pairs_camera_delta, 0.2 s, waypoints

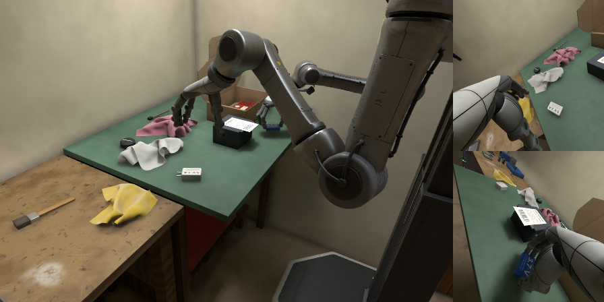R 183 -105 1197, -3 87 50, -99 3 -10, 50, tips 13 17 134, 25 84 135, 7 84 135, -11 78 131. L -63 -67 789, -2 87 50, 87 26 -41, 104, tips 9 10 133, 25 -112 135, 6 -113 135, -11 -113 131. Base. Camera 1350, 3 -87 -50

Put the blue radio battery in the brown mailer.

R: position x=+3 y=-33 z=-11 rotation rx=+0.1 ry=-3.4 rz=-2.0 grip=-15 thumb thumb_x=+1 thumb_y=+15 thumb_z=-2 index index_x=-1 index_y=-9 index_z=-1 middle middle_x=+0 middle_y=-6 middle_z=-1 ring ring_x=+0 ring_y=+0 ring_z=+0 | L: position x=+0 y=+0 z=+0 thumb thumb_x=+0 thumb_y=+0 thumb_z=+0 middle middle_x=+0 middle_y=+0 middle_z=+0
